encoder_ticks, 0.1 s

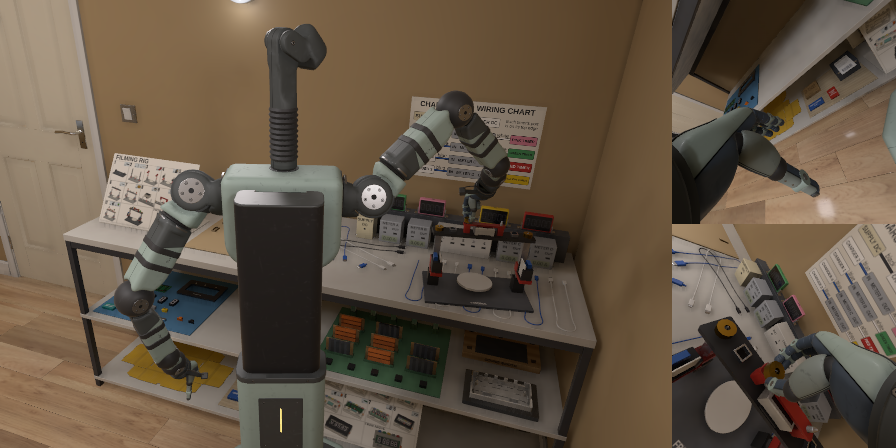R joints 162 38 -64 100 -38 -20 -51, 354 -571 1041, 1 1 -100, 100 1 1, 21, tips 13 23 104, 19 56 105, 6 56 105, -8 36 47. L joints 154 146 -44 65 -25 -1 -131, 167 303 528, 1 -2 -100, -100 0 -1, 81, tips 13 10 103, 18 -89 104, 3 -90 105, -11 -90 102. Torso joints 782. Base. Camera -1029 -68 1620, 91 -5 -40, -4 -100 3
3896,2482,1322,3185,1610,1824,1472,21,13,23,104,19,56,105,6,56,105,-8,36,47,3802,3711,1551,2787,1758,2033,556,81,13,10,103,18,-89,104,3,-90,105,-11,-90,102,782,0,0,2048

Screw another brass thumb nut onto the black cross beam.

3808,2348,1334,3314,1689,2046,1773,6,16,43,97,18,47,102,5,49,102,-8,36,47,3802,3712,1550,2785,1758,2032,556,81,13,10,103,18,-89,104,3,-89,105,-11,-90,102,783,0,0,2048
